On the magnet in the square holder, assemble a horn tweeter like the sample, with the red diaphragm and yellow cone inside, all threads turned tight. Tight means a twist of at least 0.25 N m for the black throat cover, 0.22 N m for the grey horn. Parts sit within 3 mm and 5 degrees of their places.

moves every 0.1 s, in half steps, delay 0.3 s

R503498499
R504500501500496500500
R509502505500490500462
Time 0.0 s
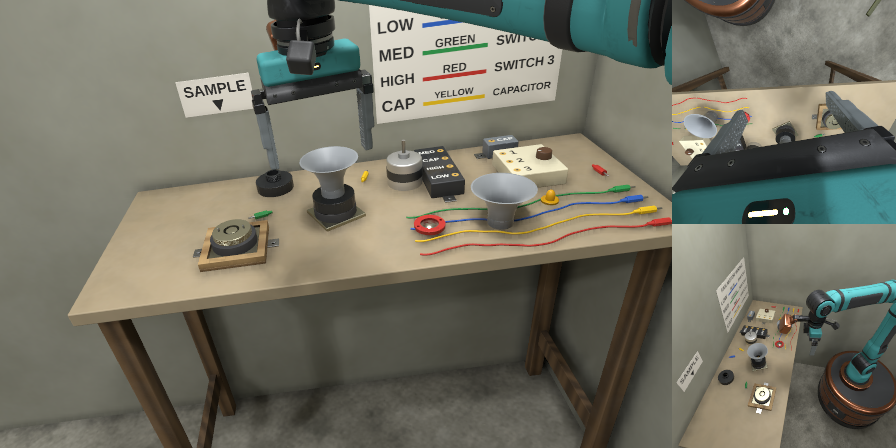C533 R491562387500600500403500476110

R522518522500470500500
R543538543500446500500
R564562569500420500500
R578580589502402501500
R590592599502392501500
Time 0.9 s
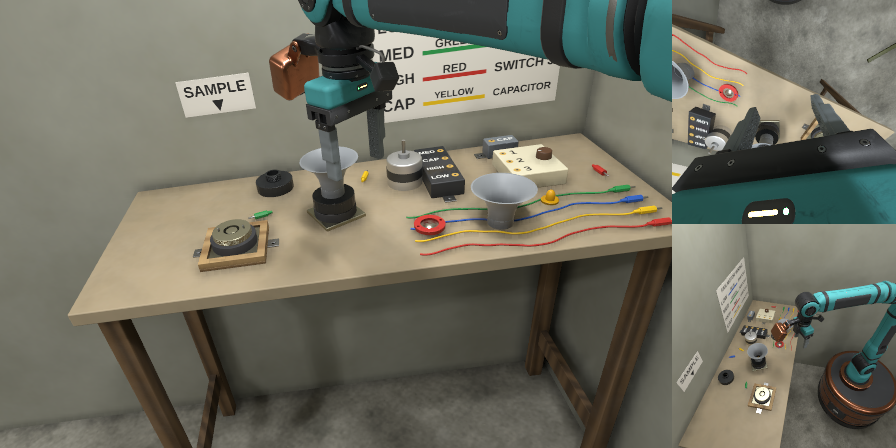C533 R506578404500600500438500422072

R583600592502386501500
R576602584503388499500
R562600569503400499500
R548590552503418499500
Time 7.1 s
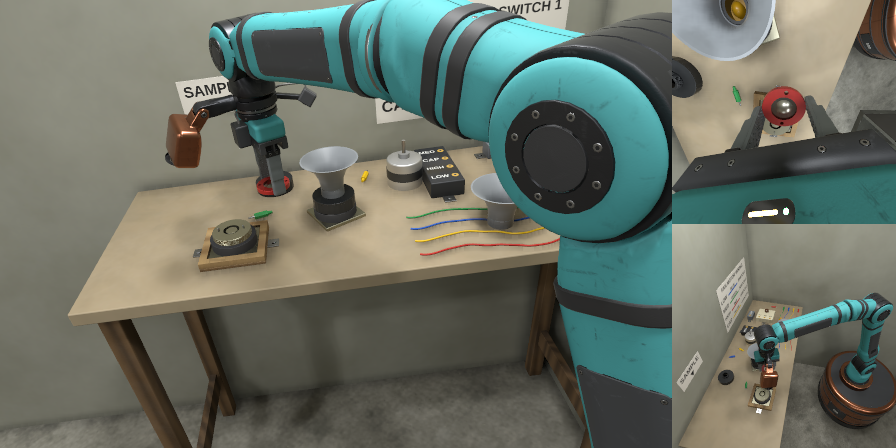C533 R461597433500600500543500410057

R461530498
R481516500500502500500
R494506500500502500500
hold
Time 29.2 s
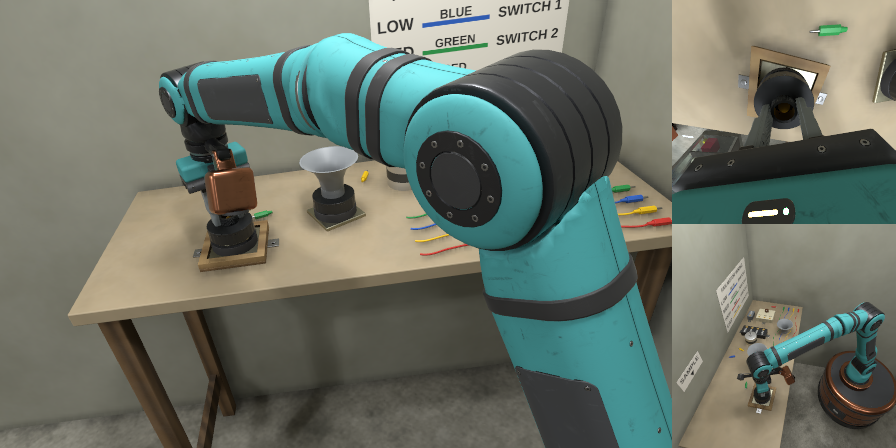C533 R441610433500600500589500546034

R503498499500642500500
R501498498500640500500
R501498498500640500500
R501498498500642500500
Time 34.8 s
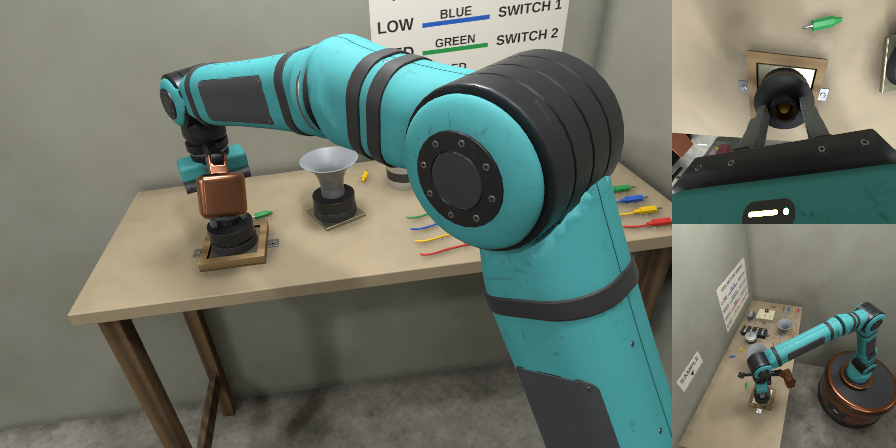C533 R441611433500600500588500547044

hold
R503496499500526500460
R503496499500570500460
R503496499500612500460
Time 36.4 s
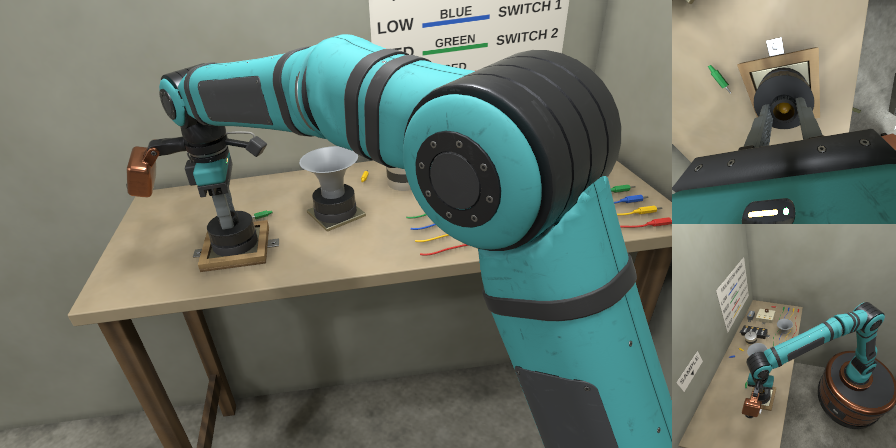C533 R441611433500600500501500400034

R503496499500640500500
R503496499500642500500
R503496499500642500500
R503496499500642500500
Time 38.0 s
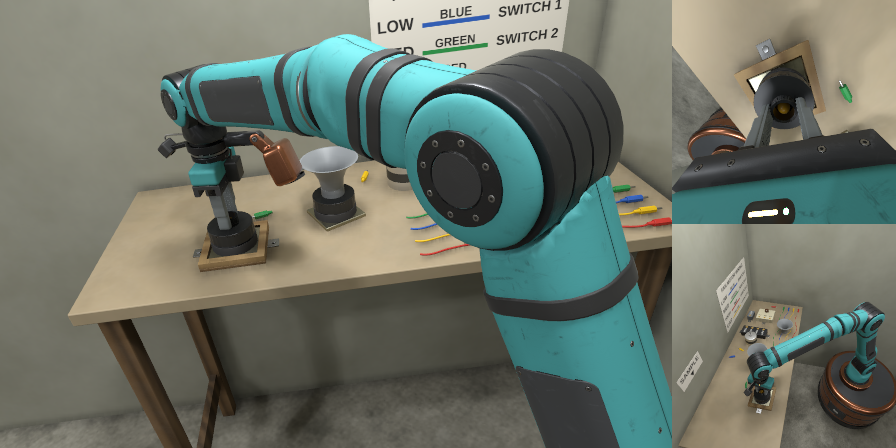C533 R441611433500600500520500598034

R503496499500374500500
R503496499500360500500
R501498498500358500500
R501498498500358500500
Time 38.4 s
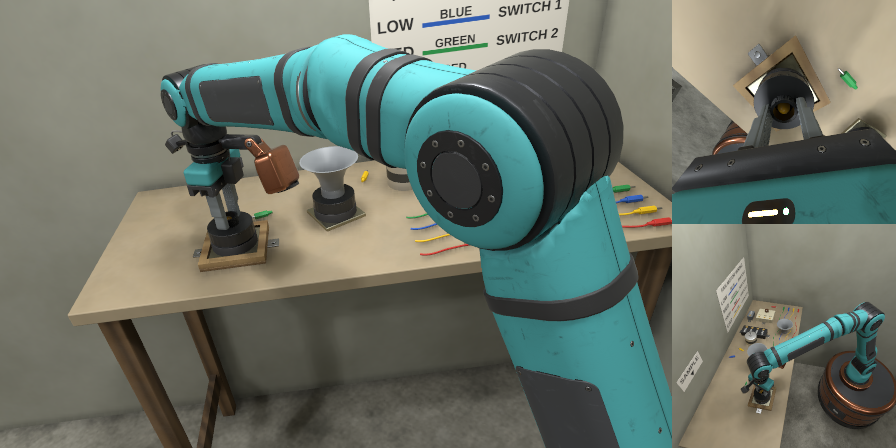C533 R441611433500600500521500598044

R503498499502358501500
R503496499502358501500
R503496499502358501500
R503496499502358501500
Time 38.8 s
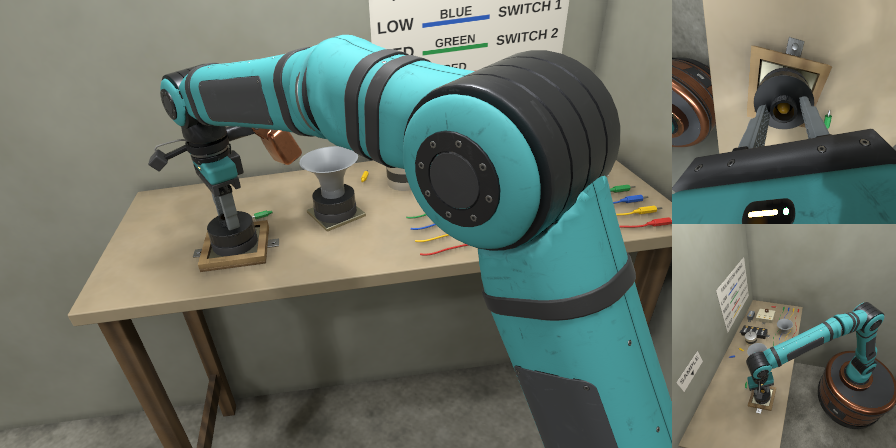C533 R441611433500600499441501581044

R503498499500358500500
R503496499500358500500
R503496499499358502500
R503496499499358502500
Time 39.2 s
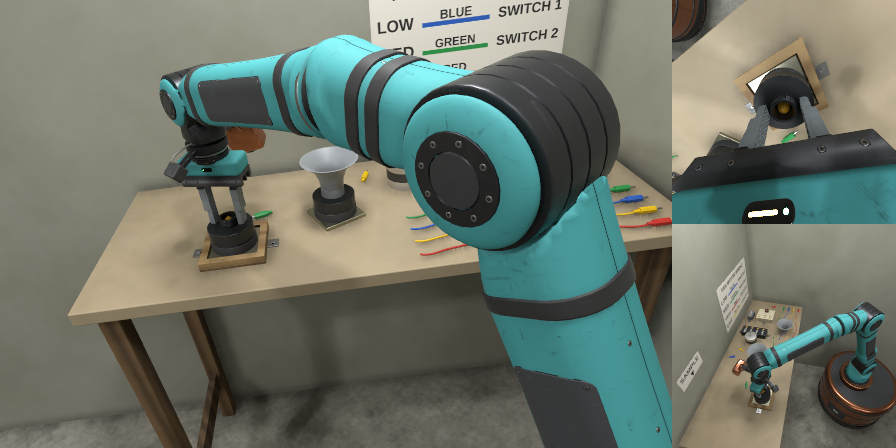C533 R441611433500600500401500510044

R503496499499358502500
R503498499499358502500
R501498498499358502500
R503498499500360500500
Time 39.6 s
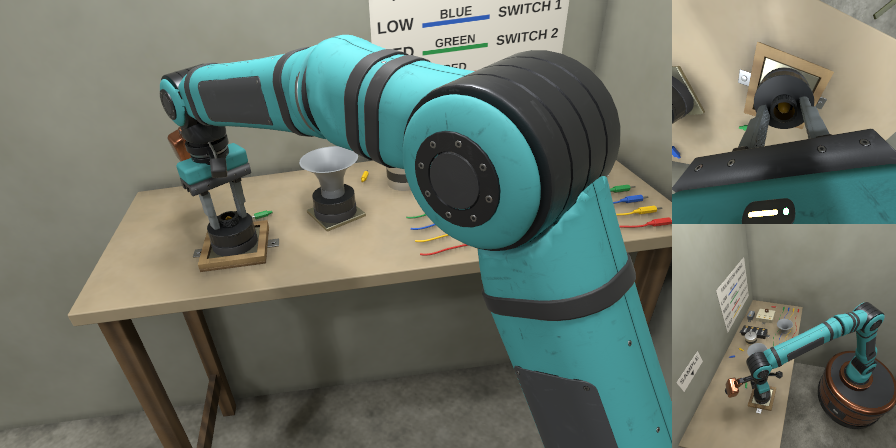C533 R441611433500600500426500433044

R503496499500360500500
R503496499500358500500
R503496499499358502500
R503496499499358502500
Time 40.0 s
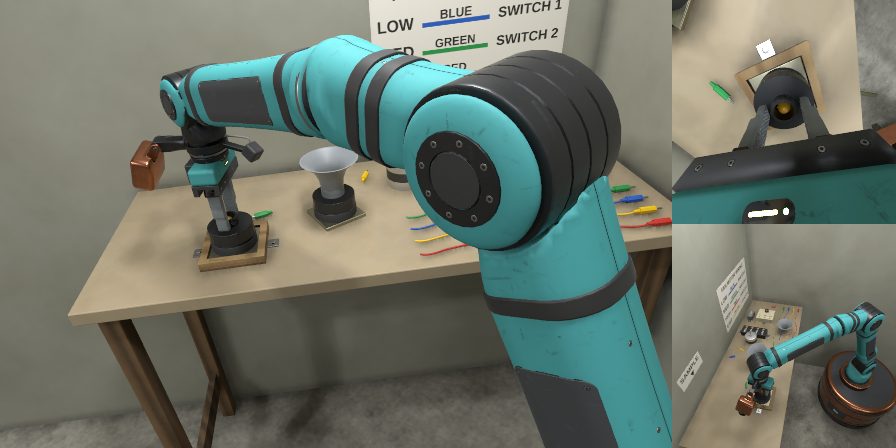C533 R441611433500600500500500400044

R503496499500358500500
R503496499500358500500
R501498498501358498500
R503498499500360500500
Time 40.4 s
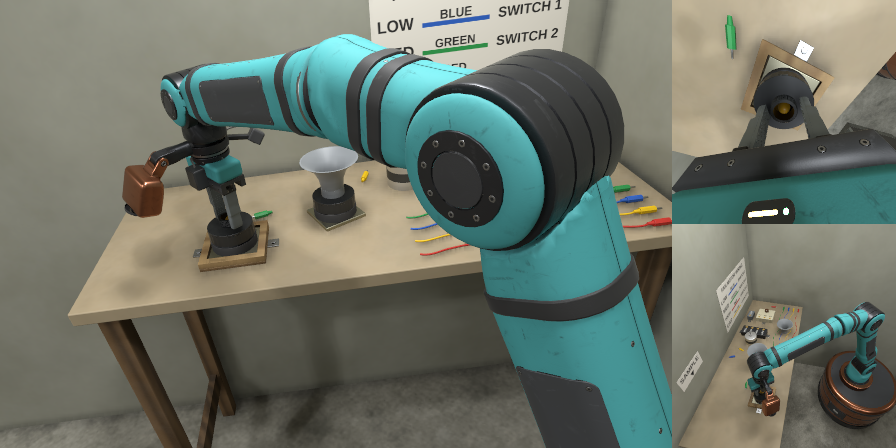C533 R441611433500600500581501441044

R501498498500360500500
R503496499500384500500
R503496499501428498500
R503496499501470498500
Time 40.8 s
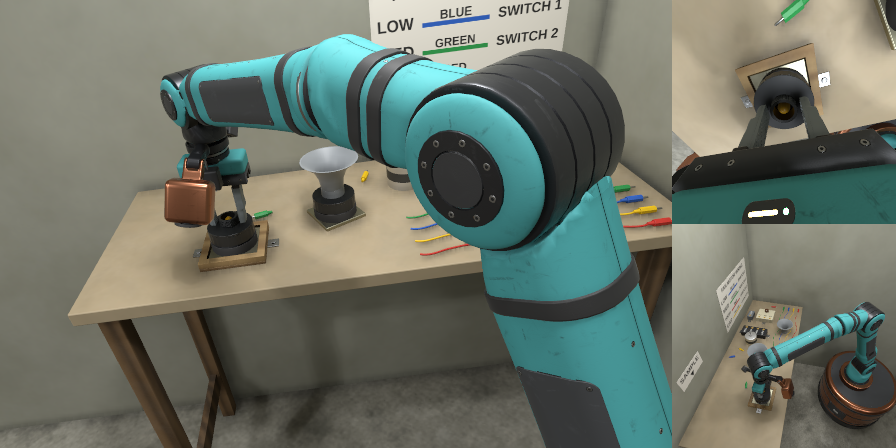C533 R441611433500600500599500510044

hold
hold
R503498499500500500500
hold
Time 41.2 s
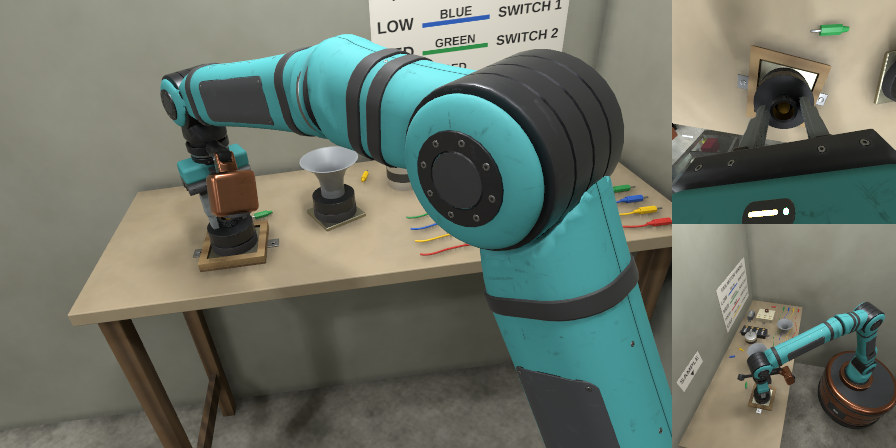C533 R441611433500600500586500550044

hold
R503496499500546500460
R503496499500594500460
R501496498500630500460
R503496499500640500500
R503496499500642500500
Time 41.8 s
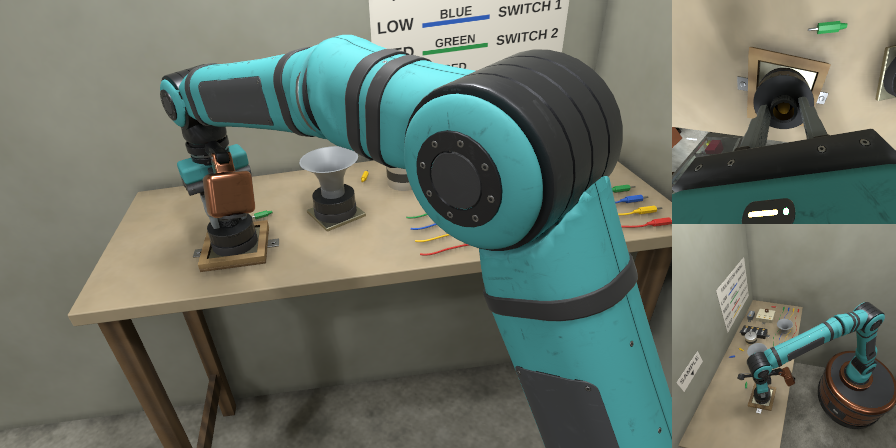C533 R441611433500600500595500531034

R503496499500642500500
R503496499500642500500
R503496499500642500500
R503496499500642500500
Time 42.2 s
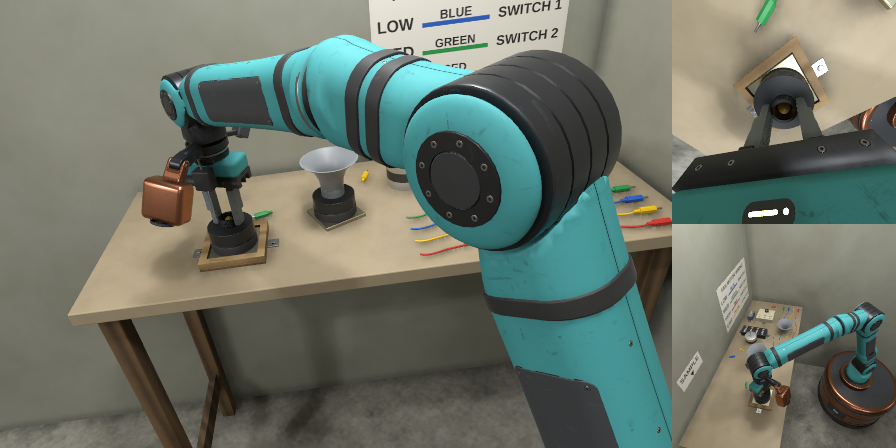C533 R441611433500600500587500451034

R503496499500642500500
R503496499500642500500
R503496499500642500500
R503496499500642500500
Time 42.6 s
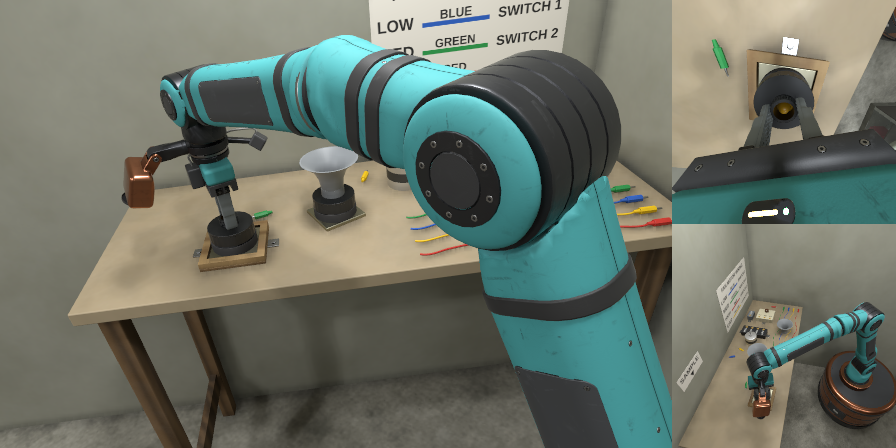C533 R441611433500600500532500405034

R503496499500642500500
R503496499500642500500
R503496499500642500500
R503496499500640500500
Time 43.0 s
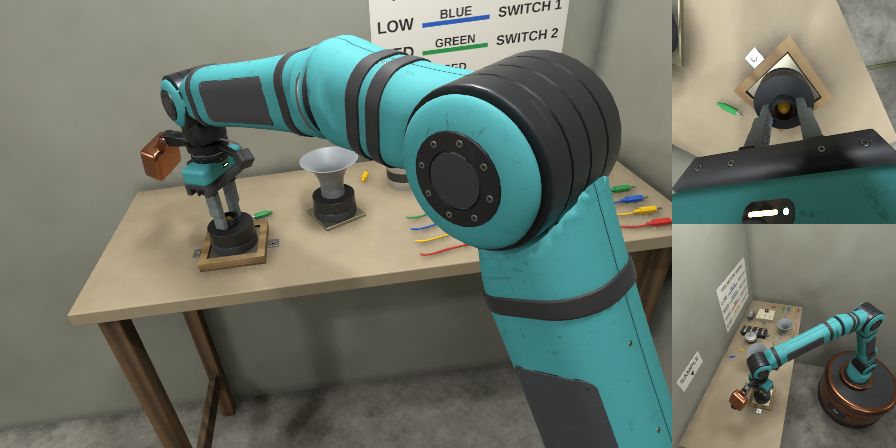C533 R441611433500600500451500413034

R503496499500640500500
R503496499500642500500
R503496499500642500500
R501496498500642500500
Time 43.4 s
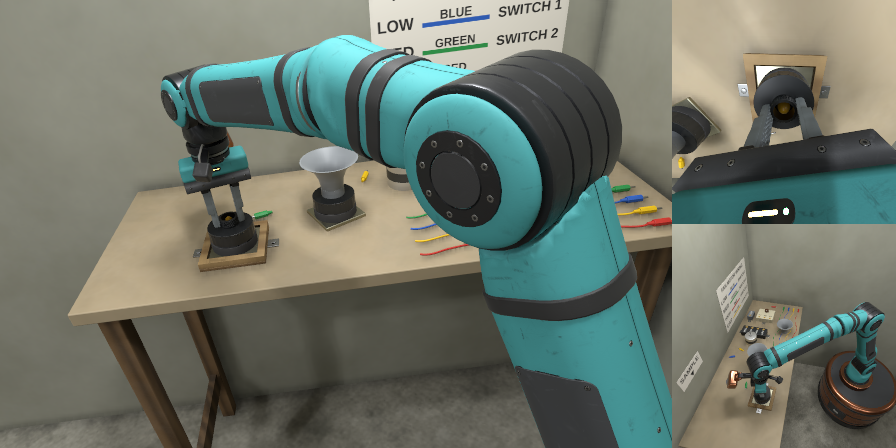C533 R441611433500600500402500478034

R501496498500642500500
R501496498500642500500
R501496498500642500500
R503496499500642500500
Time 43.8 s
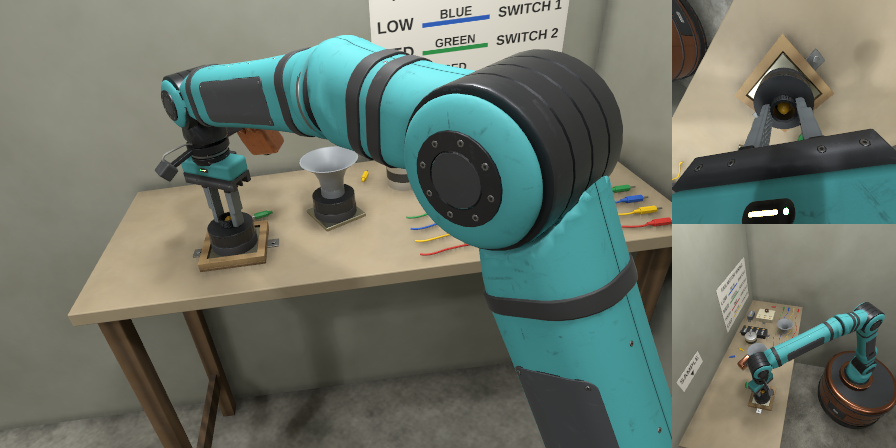C533 R441611433500600500419500558034

R503496499500642500500
R503496499500642500500
R501496498500626500500
R501496498500548500500
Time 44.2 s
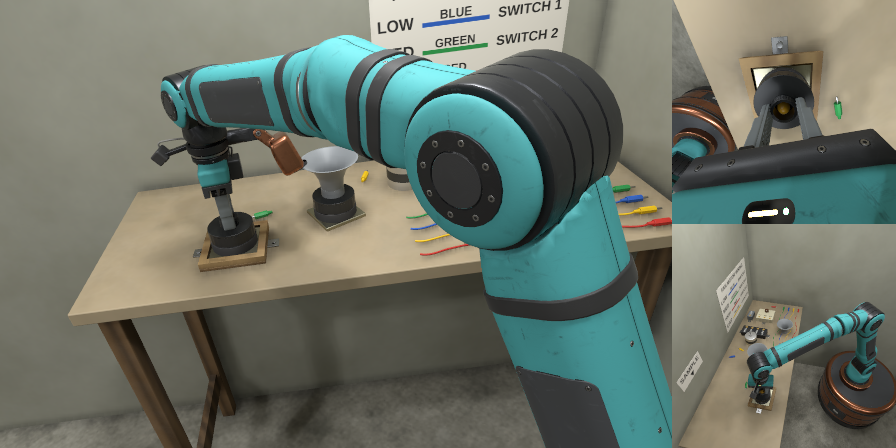C533 R441611433500600500489500599034

R501496498500458500510
R501496498500390500500
R503496499500362500500
R503496499500358500500
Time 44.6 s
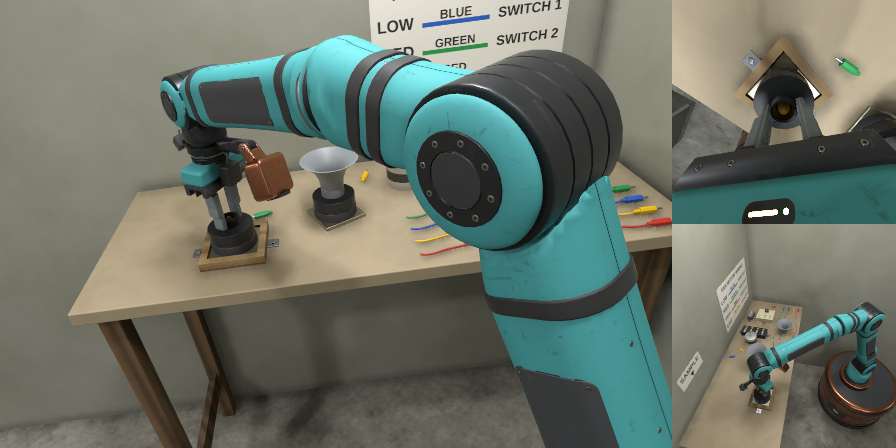C533 R441611433500600500544500590034

R503496499500358500500
R503496499500358500500
R503498499500358500500
R503498499502358501500
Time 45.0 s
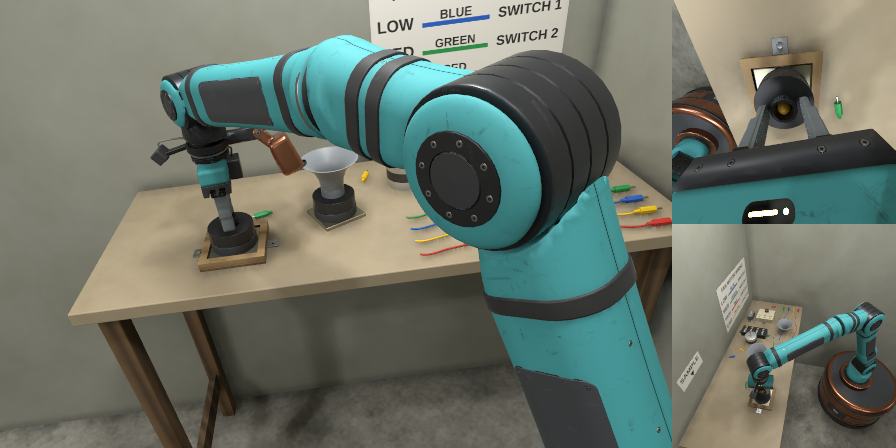C533 R441611433500600500469500595044

R503498499501358503500
R503496499501358503500
R503496499500358500500
R503496499500358500500
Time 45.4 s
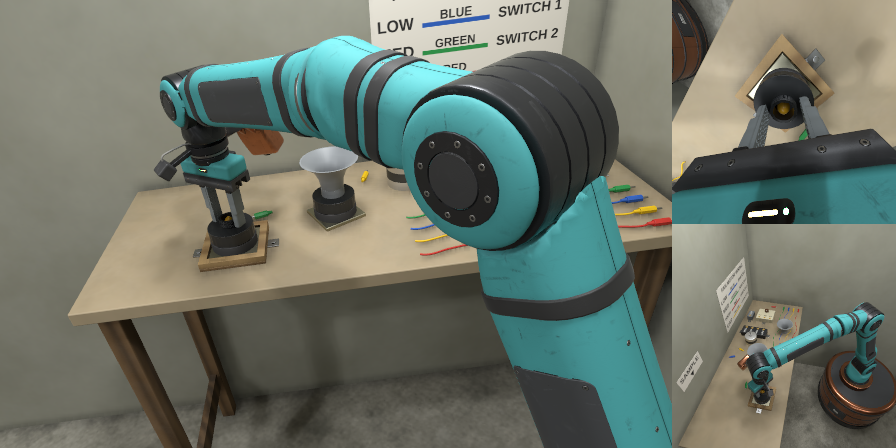C533 R441611433500600500405500531044

R503498499500358500500
R503496499499358502500
R503496499499358502500
R503496499499358502500
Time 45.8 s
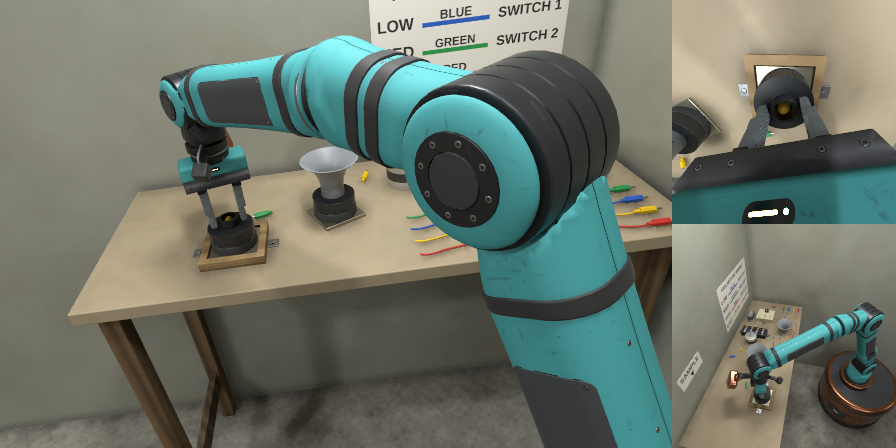C533 R441611433501600500409501459044

R503498499499374502500
R503498499500448500500
R503496499500532500460
R501496498500598500460
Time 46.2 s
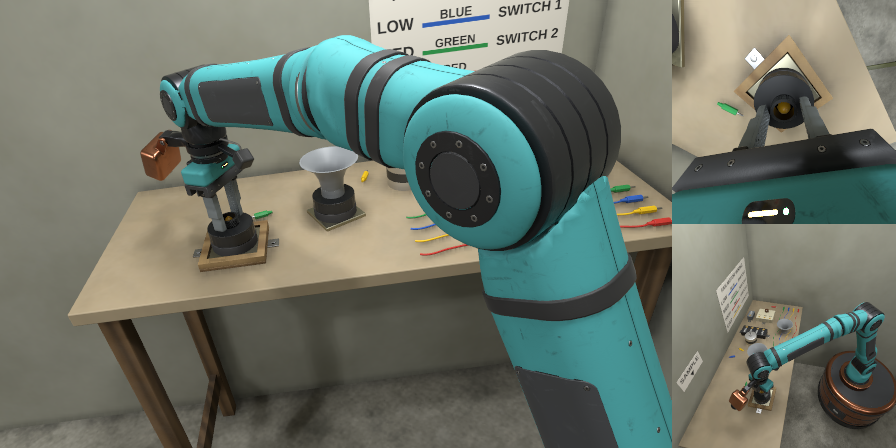C533 R441611433500600500469500405044

R501496498500624500464
R503496499500630500500
R503496499500630500500
R503496499502628501500
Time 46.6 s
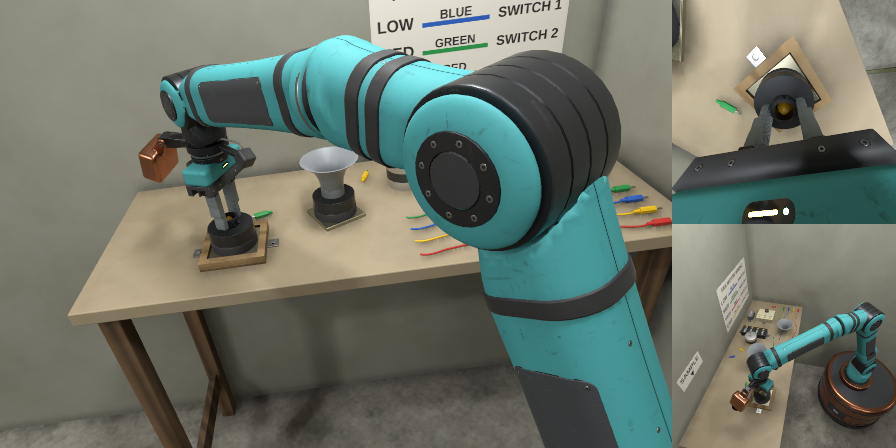C533 R441611433500600500447500415034

R503496499502628501500
R503496499502628501500
R503496499500628500500
R503496499500628500500
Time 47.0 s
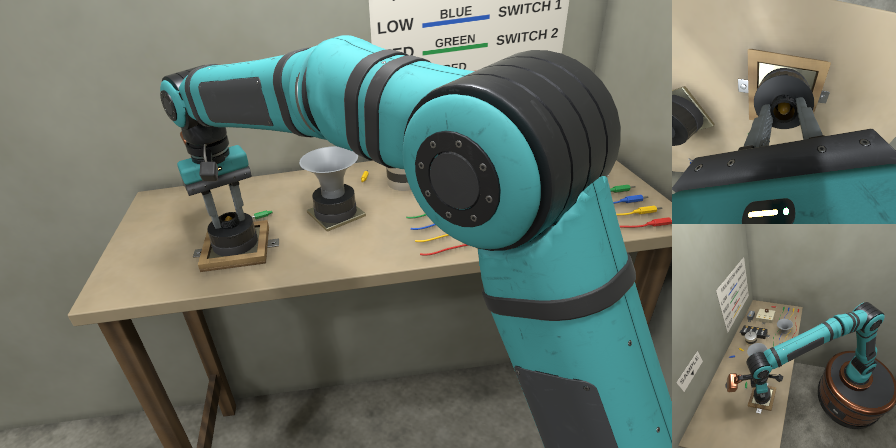C533 R441611433500600500403500475034

R503496499500628500500
R503496499500628500500
R503496499500620500500
R503496499500586500500
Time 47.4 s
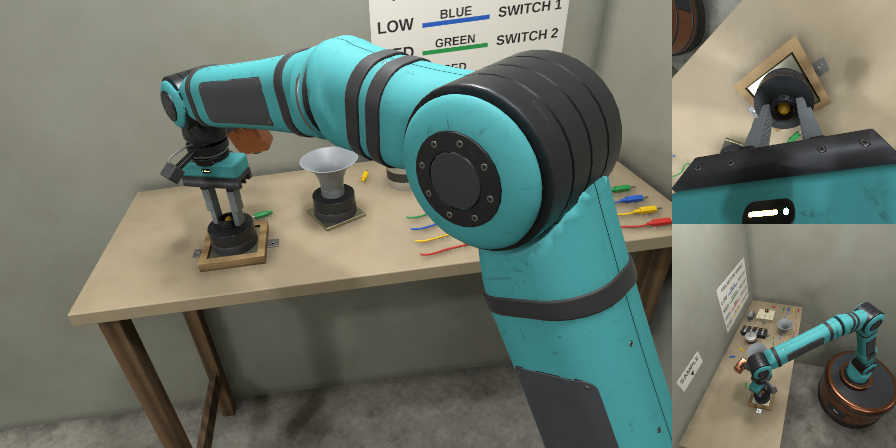C533 R441611433500600500408500540034

R503496499500546500500
hold
hold
hold
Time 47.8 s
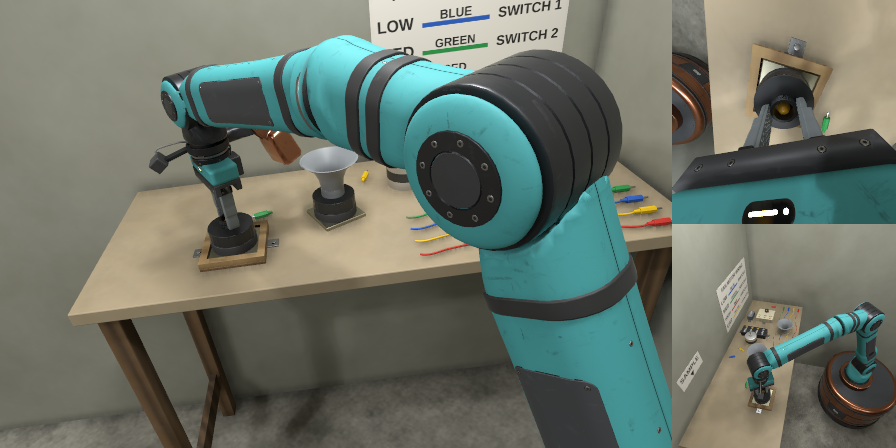C533 R441611433500600500449500586035

R501496498500540500500
R501496498500572500500
R501498498500570500500
R503498499500542500500
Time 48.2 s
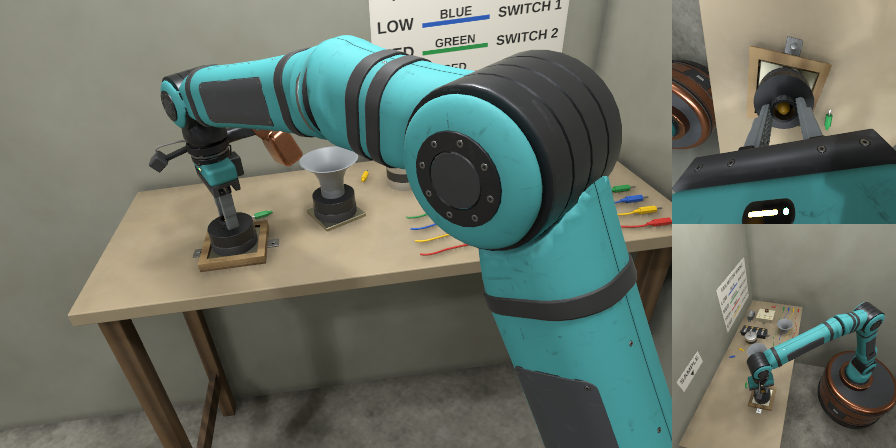C533 R441611433500600500453500588034

hold
hold
hold
R503498499500502500510
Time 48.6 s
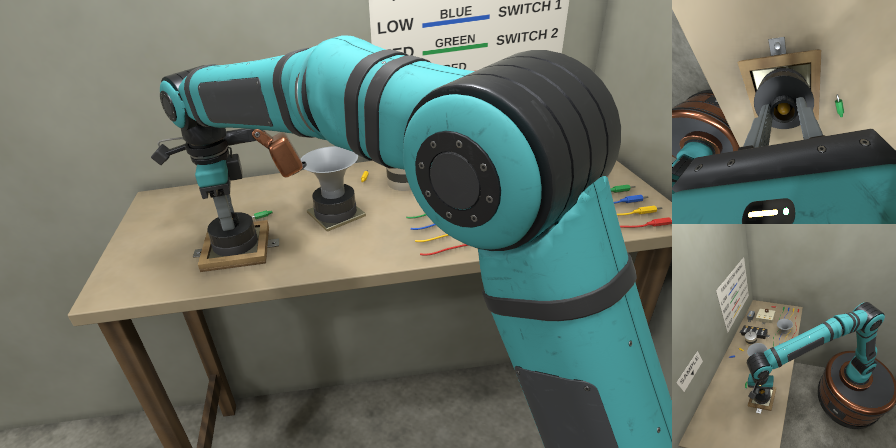C533 R441611433500600500484500599034

hold
hold
R503496499
hold
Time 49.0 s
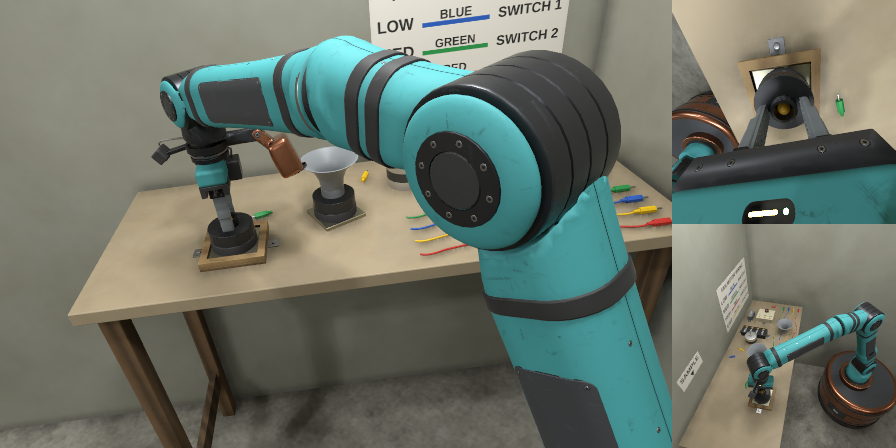C533 R441612433500600500485500599044

hold
R503486499500494500500
R505476497500484500500
R515460499500462500500
R534450499499438502500
R563456500499410502500
R595470499500392500465
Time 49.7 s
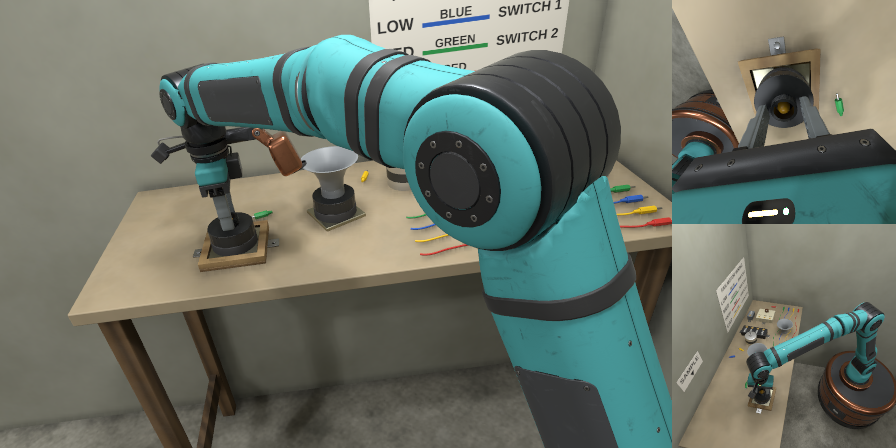C533 R441610433500600500483500598044

R620486499502382501500
R635494500502378501500
R643496500500378500500
R647496502500378500500
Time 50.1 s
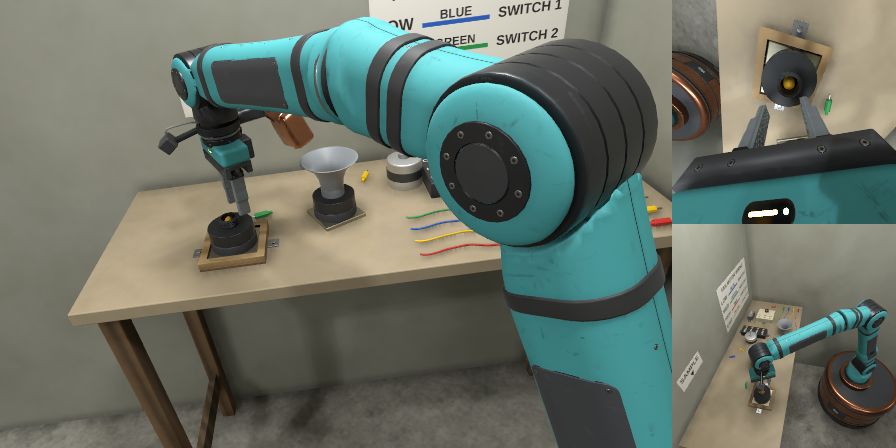C533 R450604433500600500441500581041

R647496502500380500500
R647496502502380501500
R645496499502382501500
R643498500503382499500
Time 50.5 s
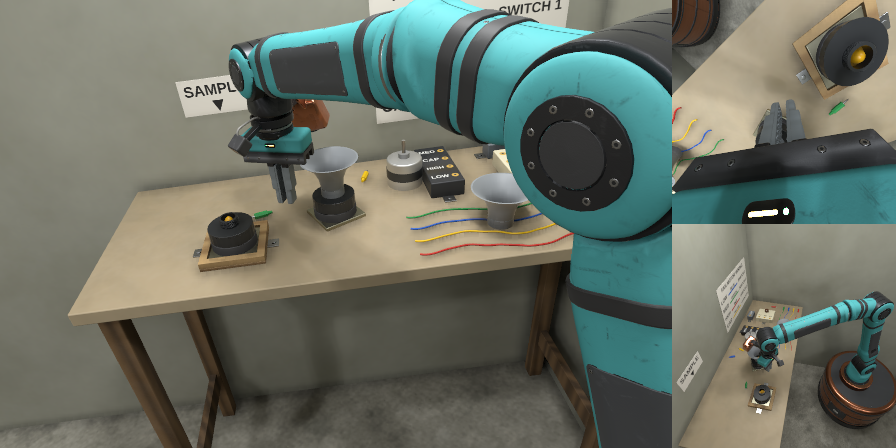C533 R476603433500600499401500514008

R641498500501384498500
R639498501501384498500
R639498501500386500500
R639496501500384500500
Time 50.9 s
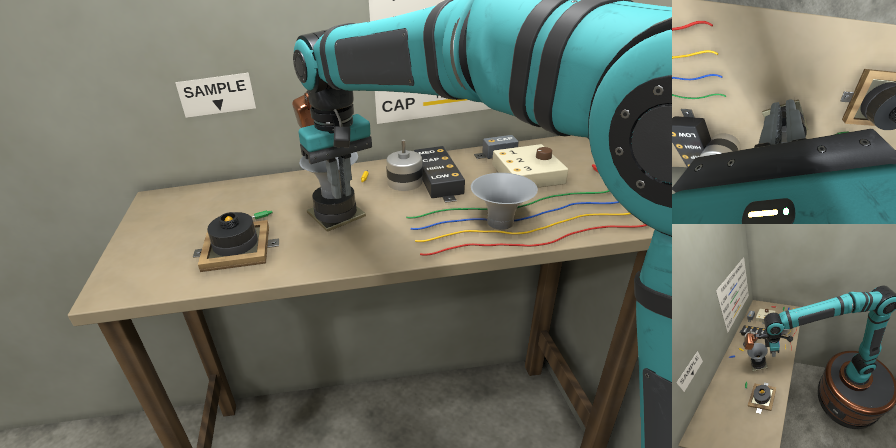C533 R497603433500600500411499454008

R639496501500384500500
R639498499501384498500
R637498500501386498500
R630498500501386498500
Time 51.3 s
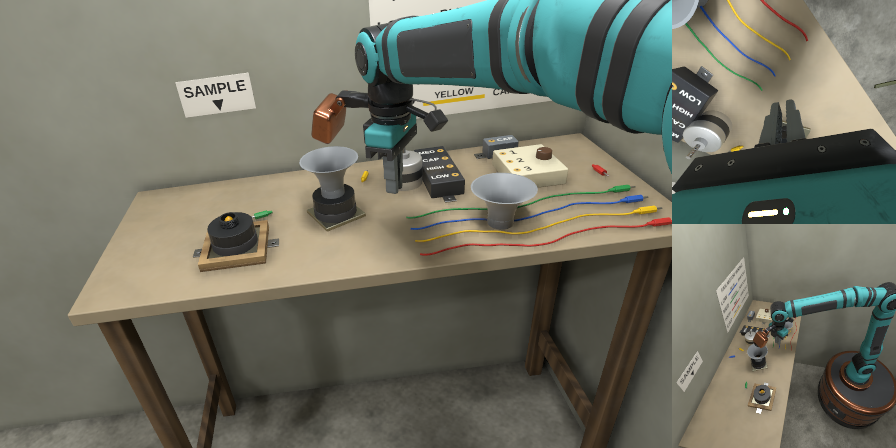C533 R520603433500600500460500409008

R624498500501386498500
R611498501501386498500
R599496501499390497500
R578498500499404497500
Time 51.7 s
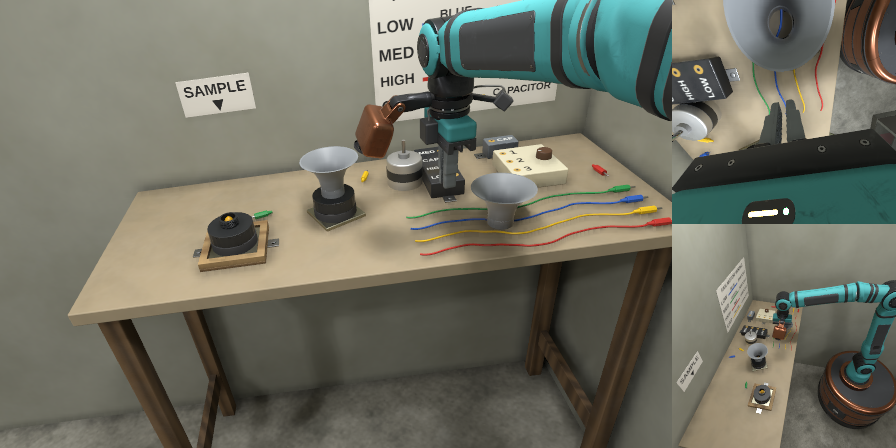C533 R543603433499600500526501403008

R557498500499422497500
R536498499501448498500
R519498500501468498500
hold
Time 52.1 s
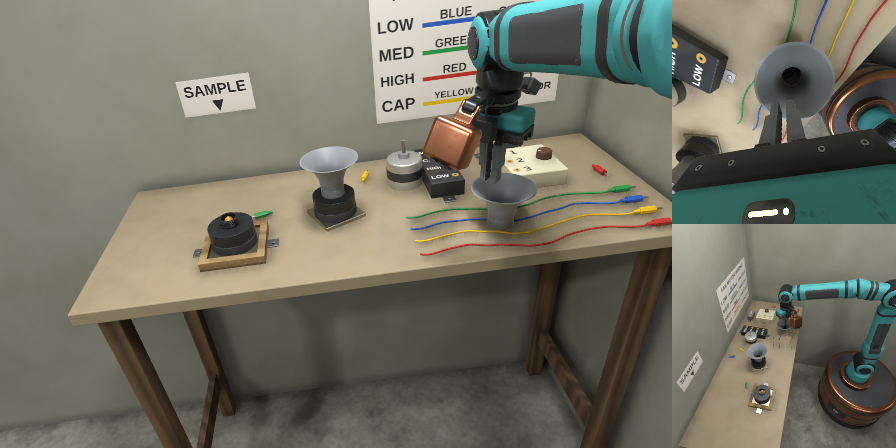C533 R562603434499600500583501444008

R503498499
hold
hold
hold
